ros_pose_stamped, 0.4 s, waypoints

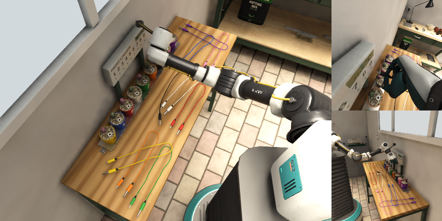R 474 -662 191, 36 -15 -92, -38 -92 0, 0, tips 18 36 106, 19 56 108, 6 45 63, -10 43 56, -22 42 51. Base. Camera 363 194 1064, 4 -50 -86, -100 -6 -1
pose: {position: {x: 0.4738, y: -0.6617, z: 0.1906}, orientation: {x: 0.961, y: -0.190, z: 0.196, w: 0.040}}
gripper: {position: 0.0000}
thumb: {thumb_x: 0.0178, thumb_y: 0.0357, thumb_z: 0.1061}
index: {index_x: 0.0188, index_y: 0.0559, index_z: 0.1082}
middle: {middle_x: 0.0062, middle_y: 0.0452, middle_z: 0.0628}
ring: {ring_x: -0.0101, ring_y: 0.0431, ring_z: 0.0558}
little: {little_x: -0.0220, little_y: 0.0421, little_z: 0.0506}
base: {forward: 0.0000, left: 0.0000, turn_left: 0.000}

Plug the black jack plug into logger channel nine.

pose: {position: {x: 0.4787, y: -0.6666, z: 0.1905}, orientation: {x: 0.961, y: -0.199, z: 0.190, w: 0.038}}
thumb: {thumb_x: 0.0197, thumb_y: 0.0542, thumb_z: 0.0946}
index: {index_x: 0.0228, index_y: 0.0374, index_z: 0.0957}
middle: {middle_x: 0.0063, middle_y: 0.0452, middle_z: 0.0628}
ring: {ring_x: -0.0102, ring_y: 0.0433, ring_z: 0.0557}
little: {little_x: -0.0217, little_y: 0.0421, little_z: 0.0505}
base: {forward: 0.0000, left: -0.0001, turn_left: 0.000}
